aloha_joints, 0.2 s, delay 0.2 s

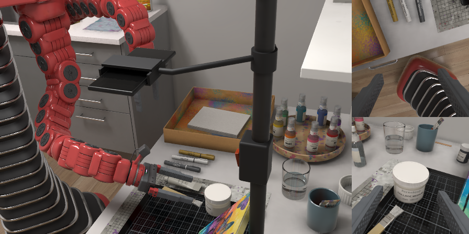R joints 65 6 25 20 102 -19 120, 341 -705 86, 83 -40 -38, -44 -90 0, 80. L joints -37 38 -19 -3 14 -32 -164, 359 -370 199, 0 0 -100, -85 -53 0, 80. Torso joints 646. Camera -5 -1522 849, 32 80 -51, 91 -41 -7
[-0.644, 0.658, -0.338, -0.057, 0.245, -0.552, -2.857, 1.00, 1.128, 0.111, 0.433, 0.341, 1.778, -0.335, 2.100, 1.00, 0.646]

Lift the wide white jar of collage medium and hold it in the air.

[-0.646, 0.656, -0.330, -0.037, 0.241, -0.579, -2.851, 1.00, 1.124, 0.111, 0.433, 0.340, 1.781, -0.334, 2.094, 1.00, 0.628]
